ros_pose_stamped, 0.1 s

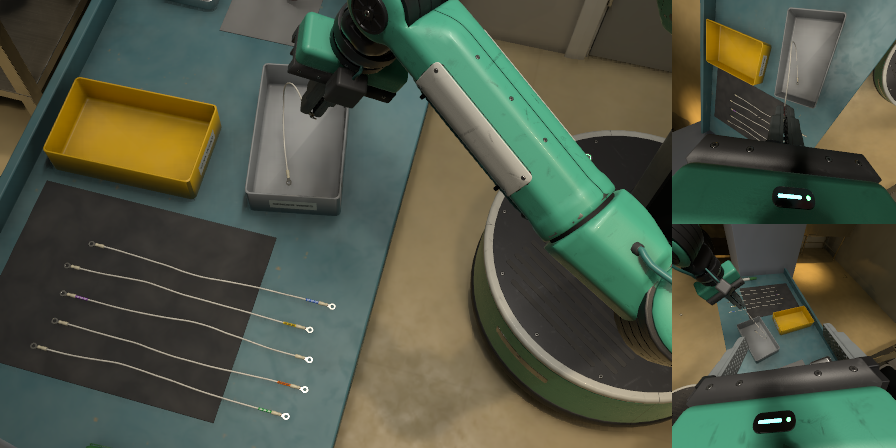R 368 -427 380, 85 11 -52, 31 -89 32, 110. L 549 -257 205, 26 -30 -92, -68 62 -40, 3. Camera 845 173 975, -26 -35 -90, -78 62 -1
right_pose: {position: {x: 0.3681, y: -0.4271, z: 0.3804}, orientation: {x: 0.843, y: 0.223, z: 0.486, w: 0.063}}
right_gripper: {position: 0.1100}
left_pose: {position: {x: 0.5488, y: -0.2574, z: 0.2052}, orientation: {x: -0.389, y: 0.898, z: -0.196, w: 0.061}}
left_gripper: {position: 0.0030}

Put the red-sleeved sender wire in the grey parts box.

right_pose: {position: {x: 0.3681, y: -0.4274, z: 0.3807}, orientation: {x: 0.842, y: 0.223, z: 0.487, w: 0.063}}
left_pose: {position: {x: 0.5428, y: -0.2633, z: 0.1695}, orientation: {x: -0.413, y: 0.890, z: -0.191, w: -0.018}}
left_gripper: {position: 0.0003}
